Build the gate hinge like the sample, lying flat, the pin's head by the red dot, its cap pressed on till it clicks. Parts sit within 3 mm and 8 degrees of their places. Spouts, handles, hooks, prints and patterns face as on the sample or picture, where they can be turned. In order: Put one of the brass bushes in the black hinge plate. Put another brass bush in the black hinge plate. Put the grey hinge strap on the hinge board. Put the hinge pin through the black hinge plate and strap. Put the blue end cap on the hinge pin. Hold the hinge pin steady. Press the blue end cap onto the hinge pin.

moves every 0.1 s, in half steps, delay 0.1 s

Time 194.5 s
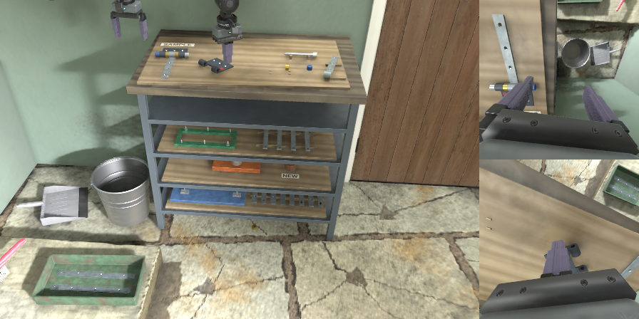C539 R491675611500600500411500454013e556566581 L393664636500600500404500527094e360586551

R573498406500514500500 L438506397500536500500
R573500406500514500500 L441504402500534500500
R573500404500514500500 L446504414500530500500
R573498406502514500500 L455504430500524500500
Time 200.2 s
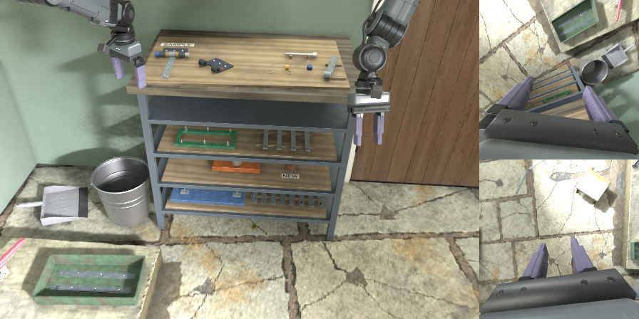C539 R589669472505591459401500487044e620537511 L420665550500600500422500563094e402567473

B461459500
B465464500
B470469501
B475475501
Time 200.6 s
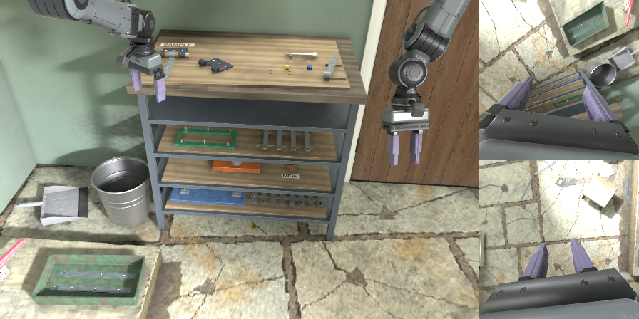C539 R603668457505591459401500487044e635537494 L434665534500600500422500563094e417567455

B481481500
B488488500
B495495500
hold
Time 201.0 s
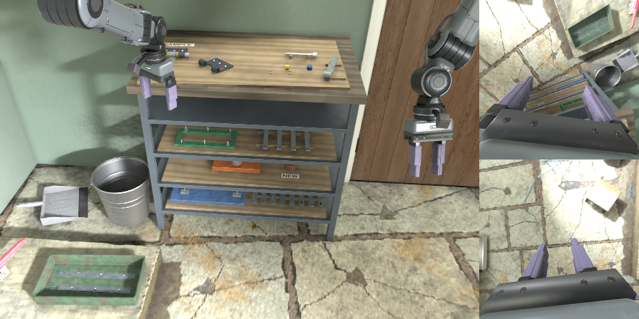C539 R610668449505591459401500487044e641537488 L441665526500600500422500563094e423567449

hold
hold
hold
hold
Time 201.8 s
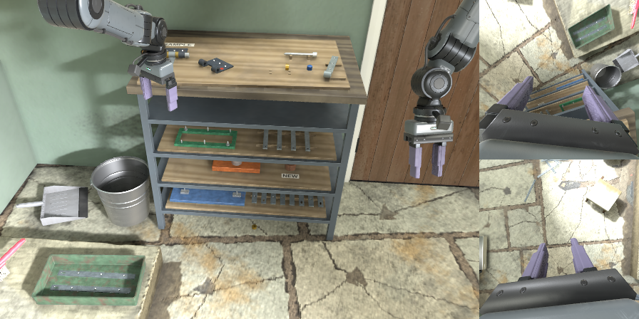C539 R609671449505591460401500487044e640539488 L440667527500600500422500563094e423569449

R500528500e500528500 L500528500e500530500
R500536500e500536500 L500536500e500536500
R500540500e500540500 L500542500e500540502
R500546500e498546500 L500546500e500542502
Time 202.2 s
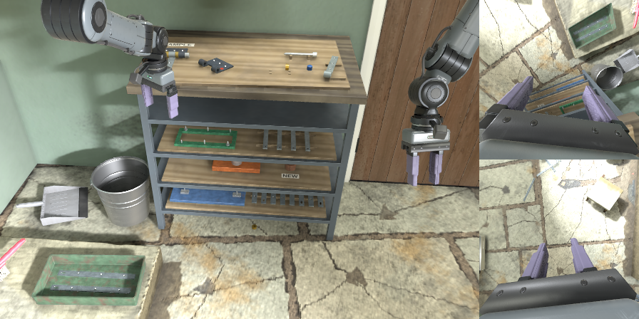C539 R609678449505591459401500487044e640547488 L440675527500600500422500563094e423577449

R500548500e496548499 L500548500e499542504
R500544500e498542500 L500542500e500540502
R500540500e500540500 L500540500e500540500
R500538500e500538500 L500540500e500540500
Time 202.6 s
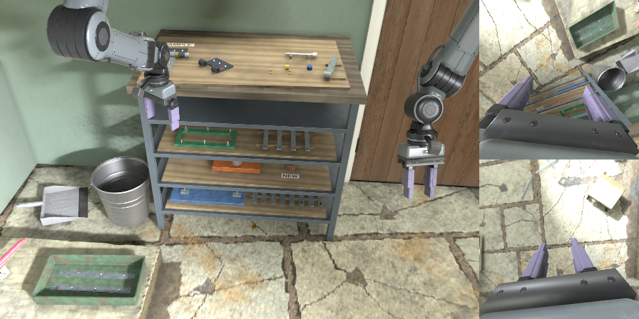C539 R609688449505591459401500487044e640557488 L440685527500600500422500563094e423586450

R500538500e500538500 L500538502e500540500
R500538500e500538500 L500538502e500540500
R500540500e500540500 L500540500e500540500
R500538500e500538500 L500538498e500538498
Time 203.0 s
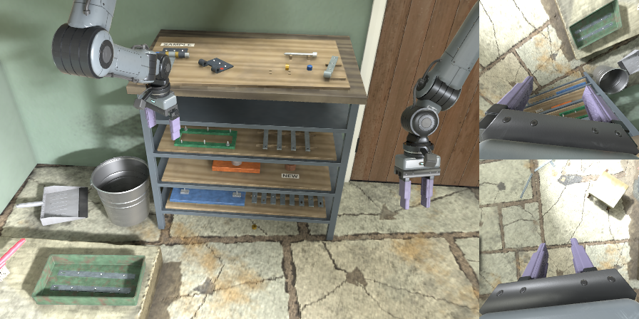C539 R609697449505591459401500487044e640566488 L440694527500600500422500563094e423595450

R500540500e500540500 L500540500e500540500
R500540500e500540500 L500540500e500540500
R500542500e500540500 L500542500e500540500
R500540500e500540500 L500540500e500540500
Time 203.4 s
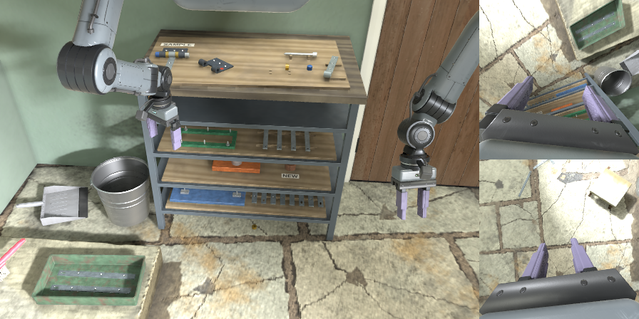C539 R609706449505591460401500487044e640575488 L440703527500600500422500563094e423604450

R500538500e500538500 L500538500e500540500
R500538500e502538500 L500536500e500538500
R500538500e500538500 L500538500e500538500
R500538500e500538500 L500538500e500538500
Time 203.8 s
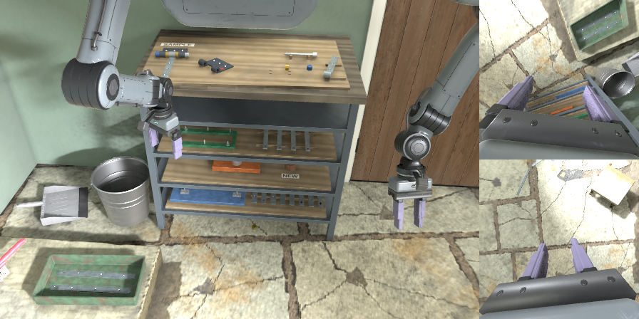C539 R609715449505591460401500487044e640584488 L440711527500600500422500563094e423613450

R500538500e500538500 L500538500e500540500
R500538500e502538500 L500538500e500540500
R500542500e500540500 L500542500e500540500
R502542500e500540500 L500542500e500540500
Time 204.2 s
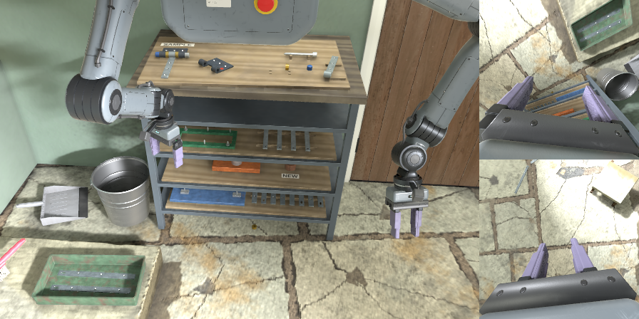C539 R609723449505591459401500487044e640593488 L440720527500600500422500563094e423622450

R500538500e500538500 L500540500e500540500
R500536500e502538500 L500536500e500538500
R500540500e500540500 L500540500e500540500
R500540500e500540500 L500540500e500540500
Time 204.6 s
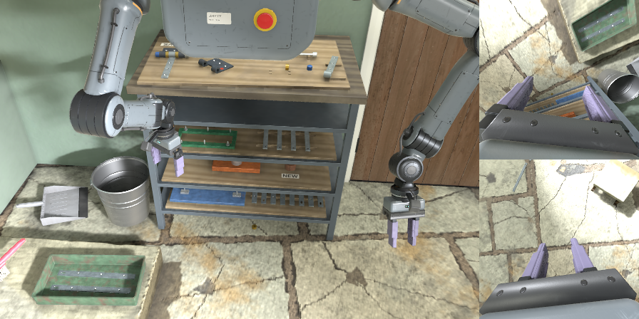C539 R609732449505591459401500487044e640601488 L440729527500600500422500563094e423631450

R500540500e500540500 L500540500e500540500
R500538500e500538500 L500538500e500538500
R500540500e500540500 L500538500e500538500
R500540500e500540500 L500540500e500540500
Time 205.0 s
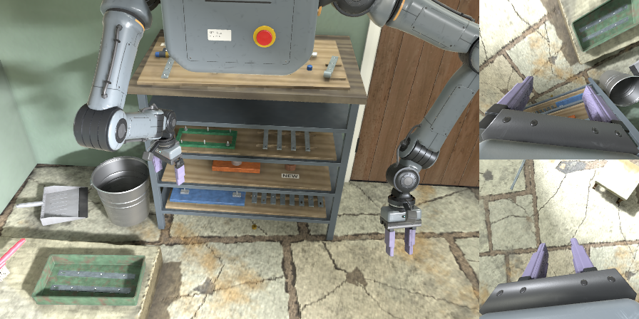C539 R609741449505591459401500487044e640610488 L440738527500600500422500563094e423639450

R500540500e500540500 L500540500e500540500
R500536500e500538500 L500538500e500538500
R500536500e500536500 L500536500e500538500
R500538500e500538500 L500538500e500538500
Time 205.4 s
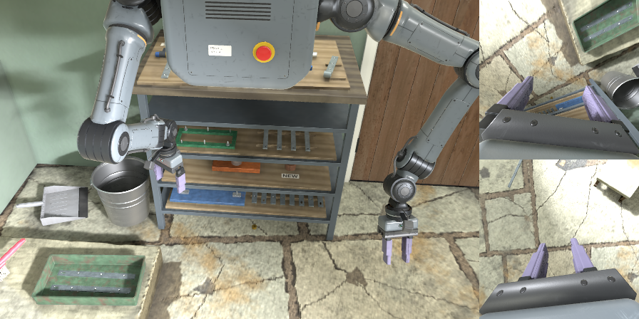C539 R609750449505591459401500487044e640619488 L440747527500600500422500563094e423648450

R500538500e500538500 L500538500e500538500
R500538500e500538500 L500538500e500538500
R500538500e500538500 L500538500e500538500
R500538500e500538500 L500538500e500538500
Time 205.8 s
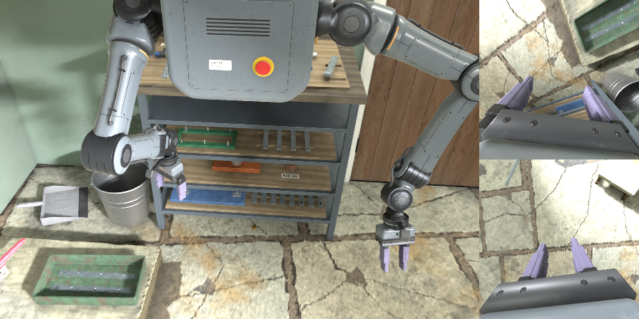C539 R609758449505591459401500487044e640627488 L440755527500600500422500563094e423657450

R500536500e502536500 L500536500e500538498
R500532500e504534501 L500532500e501538496
R500526500e504528501 L500526500e501534496
R500520500e502522500 L500520500e500524498
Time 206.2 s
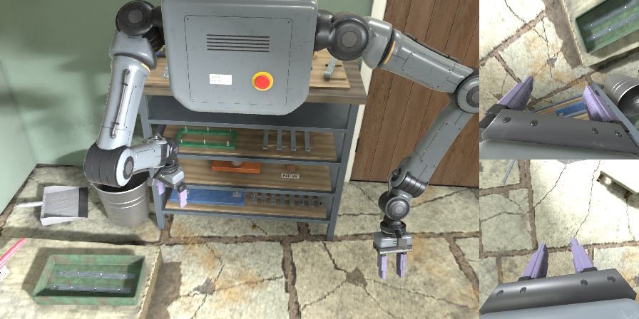C539 R609767449505591459401500487044e641635488 L440763527500600500422500563094e423665449

R500514500e500514500 L500514500e500514500
R500510500 L500508500e500506500
hold
hold
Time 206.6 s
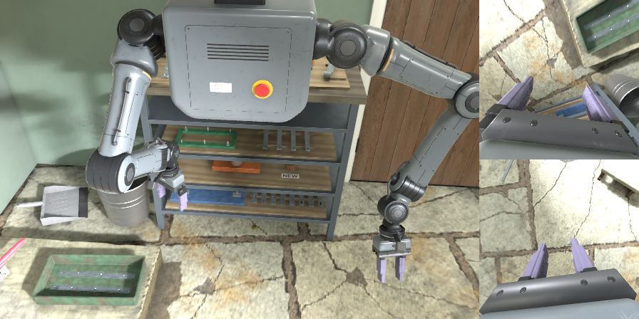C539 R609769449505591459401500487044e641637488 L440765527500600500422500563094e423667449

hold
R500500502 L500502500
R497502503501498502500
R494508507501496504500
R491514512503492505500
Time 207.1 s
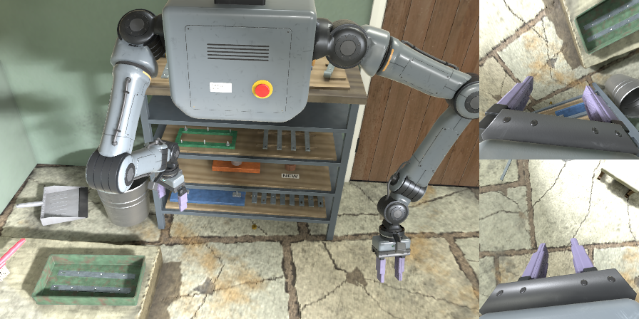C539 R609769450504592460401499486044e640637488 L440765527500600500422500563094e423667449

R485518519504490507500
R482522523506486512500
R479526528507484514500
R476530533509482514500e492518492
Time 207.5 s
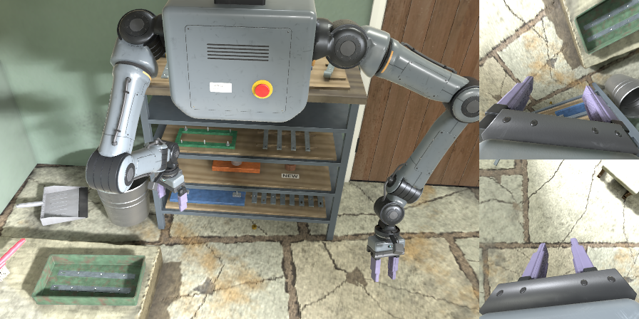C539 R605774455501593464403491476044e639641488 L440765527500600500422500563094e423667449

R472532541511478515500e490520490
R465534543512474517500e487526493
R464538549516472518500e485528494
R461540555518470519500e483530494
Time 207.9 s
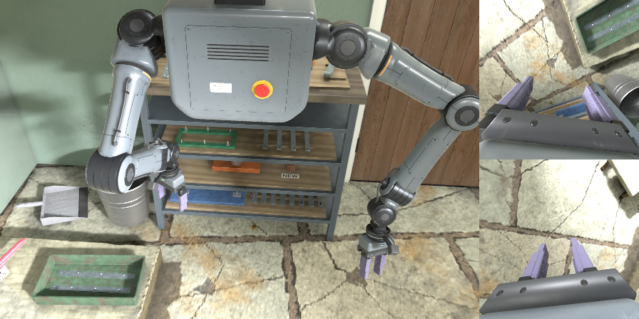C539 R598782465494596473412483456044e636646486 L440765527500600500422500563094e423667449

R460540558518468519500e481532494
R457538564520464519500e481534494
R456538568525462518500e479534491
R455538572527460516500e476536490
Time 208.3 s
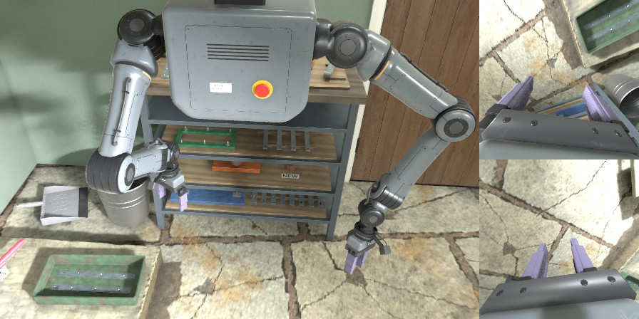C539 R588791479486598486430480432044e632654485 L440765527500600500422500563094e423667449

R454536576529458515500e471536491
R453534577530458513500e469536491
R455532578533458510500e468538488
R457528578536456506500e468538488
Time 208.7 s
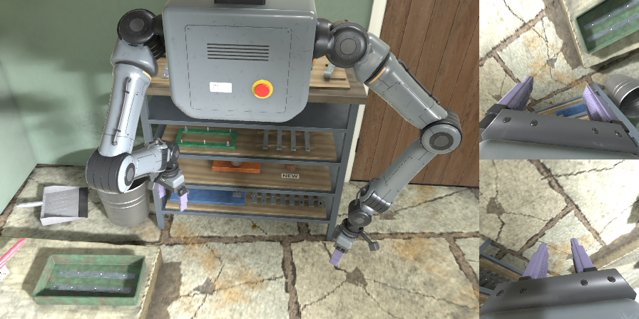C539 R578798496478597503457493410044e625662483 L440765527500600500422500563094e423667449

R460524577536456504500e465536490
R464522578537456500500e461534489
R467520579538456496500e460534489
R470518575539458493500e460534489
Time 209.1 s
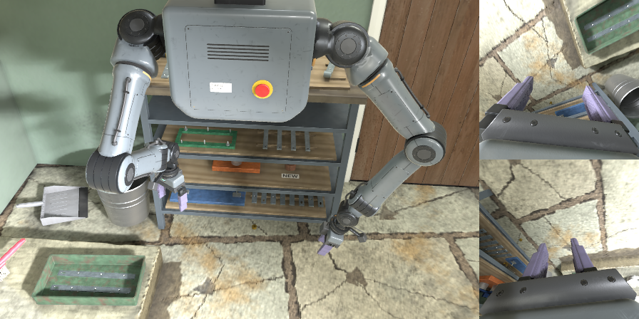C539 R570804513473594522490520402044e617670480 L440765527500600500422500563094e423667449

R474514570538458488500e458532488
R479512565539458484500e456530488
R484510560537460480500e455528490
R487508555536462478500e455526490
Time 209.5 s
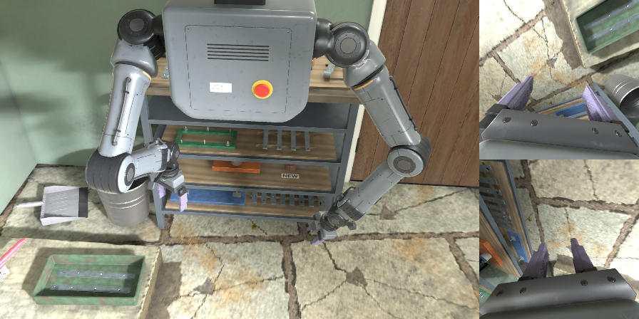C539 R565806528473588540524546414044e607677478 L440765527500600500422500563094e423667449

R489508549534464475500e453526489
R492508541531466472500e453524489
R496506536528468469500e455520490
R499506531526470467500e455518490
